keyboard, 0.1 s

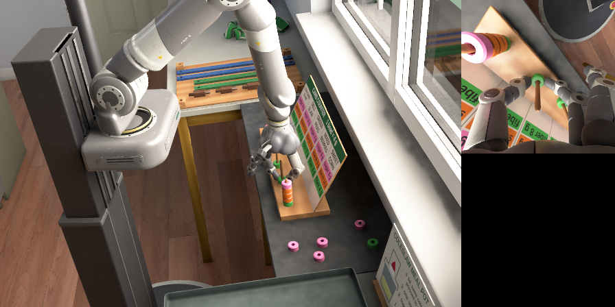R 40 1030 1362, 0 100 0, -77 0 64, 23, tips 0 -25 176, 30 95 176, 0 21 178, -30 95 176. Camera 1083, -6 56 82, 99 11 0

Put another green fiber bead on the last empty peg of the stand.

> f2 thumb 0 -2 1 middle 0 3 1
